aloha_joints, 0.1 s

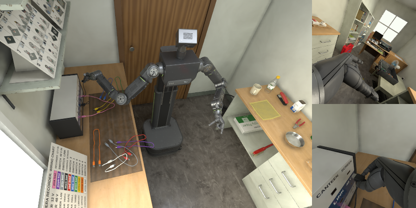R joints 25 44 128 94 -41 -55 43, -186 -734 195, -1 -63 -78, -100 -2 2, 8, tips 14 24 105, 13 51 106, 6 38 53, -9 36 47, -18 36 43. L joints -2 47 -21 128 3 -43 125, 501 181 201, 56 -74 -37, -76 -64 11, 61, tips 13 11 103, 13 -88 104, 5 -37 62, -8 -34 56, -18 -32 50. Torso joints 809. Base. Camera 1061 -503 1282, -61 22 -76, 25 97 8
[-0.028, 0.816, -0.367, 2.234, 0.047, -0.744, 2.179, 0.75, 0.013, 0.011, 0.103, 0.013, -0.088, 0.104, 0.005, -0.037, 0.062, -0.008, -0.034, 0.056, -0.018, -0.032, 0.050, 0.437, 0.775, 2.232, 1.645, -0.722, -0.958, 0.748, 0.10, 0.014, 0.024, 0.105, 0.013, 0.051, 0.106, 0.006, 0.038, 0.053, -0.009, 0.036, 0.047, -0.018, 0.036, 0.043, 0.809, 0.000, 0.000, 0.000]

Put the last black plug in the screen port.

[-0.028, 0.816, -0.367, 2.234, 0.047, -0.744, 2.179, 0.75, 0.013, 0.010, 0.103, 0.013, -0.089, 0.104, 0.005, -0.037, 0.062, -0.009, -0.034, 0.055, -0.018, -0.032, 0.050, 0.386, 0.784, 2.231, 1.575, -0.773, -0.925, 0.739, 0.00, 0.015, 0.037, 0.101, 0.015, 0.039, 0.101, 0.006, 0.038, 0.053, -0.009, 0.036, 0.047, -0.018, 0.036, 0.043, 0.809, 0.000, 0.000, 0.000]
